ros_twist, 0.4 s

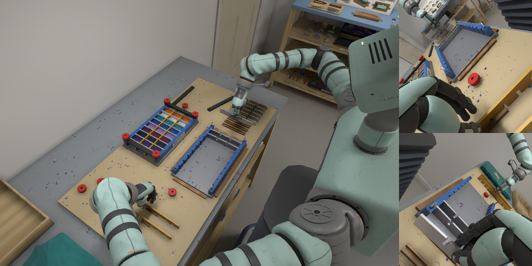R 437 -185 102, 0 0 -100, -1 100 0, 0, tips 13 33 105, 21 45 106, 5 46 105. L 501 288 57, 0 0 -100, 0 100 0, 11, tips 12 -27 105, 20 -51 105, 6 -51 105. Base. Camera 196 530 784, 34 -59 -73, -84 -54 5

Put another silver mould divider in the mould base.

right_twist: {linear: {x: -0.002, y: 0.224, z: -0.001}, angular: {x: -0.01, y: 0.00, z: 0.02}}
right_gripper: {position: 0.000}
right_thumb: {thumb_x: 0.000, thumb_y: 0.000, thumb_z: 0.000}
right_index: {index_x: 0.000, index_y: 0.000, index_z: 0.000}
right_middle: {middle_x: 0.000, middle_y: 0.000, middle_z: 0.000}
left_twist: {linear: {x: 0.000, y: 0.001, z: -0.001}, angular: {x: 0.00, y: 0.00, z: 0.00}}
left_gripper: {position: 0.011}
left_thumb: {thumb_x: 0.000, thumb_y: 0.000, thumb_z: 0.000}
left_index: {index_x: 0.000, index_y: 0.000, index_z: 0.000}
left_middle: {middle_x: 0.000, middle_y: 0.000, middle_z: 0.000}
cmd_vel: {linear: {x: 0.000, y: 0.000}, angular: {z: 0.000}}
